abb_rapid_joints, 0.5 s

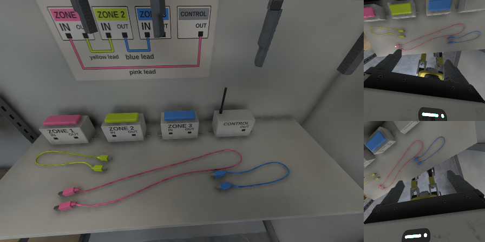R joints 140 26 -108 90 -46 97 -121, 393 -102 362, 0 0 -100, 0 -100 0, 110. L joints 154 35 -120 93 140 -101 49, 365 178 402, 0 0 -100, 0 -100 0, 110. Torso joints 363. Base. Head 14 41. Camera 124 21 443, 73 18 -66, 25 -97 0
T_ROB_R: MoveAbsJ [139.7,26.5,-108.0,89.9,-46.5,97.2,-120.9], vmax, fine, tool0;
T_ROB_R: g_MoveTo 110.0;
T_ROB_L: MoveAbsJ [154.5,35.1,-120.2,93.0,139.9,-101.2,48.7], vmax, fine, tool0;
T_ROB_L: g_MoveTo 110.0;
Set_torso [362.8];
Set_base [0.0,0.0,0.0];
Set_head [14.2,41.3];

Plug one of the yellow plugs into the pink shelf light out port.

T_ROB_R: MoveAbsJ [139.8,26.3,-107.9,89.9,-46.5,97.2,-120.8], vmax, fine, tool0;
T_ROB_L: MoveAbsJ [154.6,35.4,-120.2,93.4,139.8,-101.1,48.8], vmax, fine, tool0;
Set_base [-1.5,0.0,8.0];
